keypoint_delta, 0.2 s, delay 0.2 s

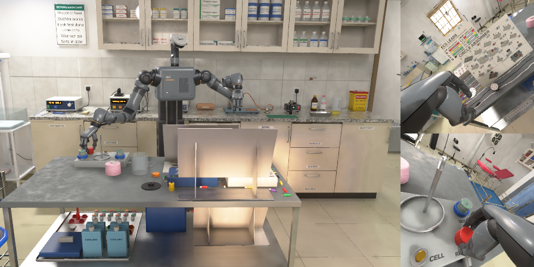R -659 582 1949, 1 100 0, -62 1 -79, 33, tips 16 23 124, 26 73 125, 6 72 125, -13 40 60. L 232 365 2144, 0 100 -1, -1 1 100, 12, tips 17 -27 123, 25 -66 125, 6 -44 75, -13 -40 67. Base. Camera 656, 0 24 97, 100 -2 0

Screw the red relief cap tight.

R500499499503501462493500537t502513497i499493499m500494498r500501498 L500500500499500505499500496t500500500i500500500m500500500r500500499 B500500500
